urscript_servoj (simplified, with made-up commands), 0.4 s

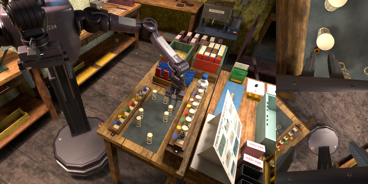R joints 165 0 -141 99 -24 67 -165, 444 -11 494, 0 0 -100, 0 -100 0, 110. L joints 51 75 -79 63 -61 4 30, 389 592 50, 0 -1 -100, -75 -66 1, 24. Torso joints 793. Base. Camera 986 46 864, -66 33 -68, 43 90 2
right: servoj([2.8742, -0.0070, -2.4671, 1.7214, -0.4249, 1.1714, -2.8790])
right: rq_move(0)
left: servoj([0.8889, 1.3074, -1.3870, 1.1076, -1.0684, 0.0645, 0.5179])
left: rq_move(200)
set_torso([0.793])
set_base([0.000, 0.000, 0.0000])

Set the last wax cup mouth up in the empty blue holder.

right: servoj([2.8752, -0.0062, -2.4664, 1.7227, -0.4253, 1.1719, -2.8786])
left: servoj([0.9005, 1.2357, -1.4120, 0.9892, -1.0529, 0.0760, 0.3859])
